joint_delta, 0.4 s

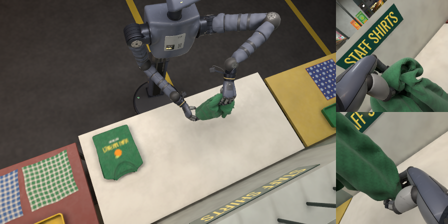R joints -6 -9 -29 84 -158 6 -132, 478 140 215, 31 92 -26, 95 -32 0, 26, tips 15 24 124, 21 64 125, 4 66 125, -12 66 122, -28 76 109. L joints -44 126 44 130 50 -45 81, 518 180 503, 25 -6 -97, -94 25 -25, 13, tips 16 -24 125, 23 -53 126, 7 -51 127, -13 -49 123, -28 -49 110. Torso joints 931. Base. Camera 865 -364 1584, -31 19 -93, 27 96 11

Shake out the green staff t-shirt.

R500500500500500500500487t500506500i500492500m500492500r500492500l500492500 L500500500501499499501487t504457483i496524489m499513493r501506497l500500500 B500500500
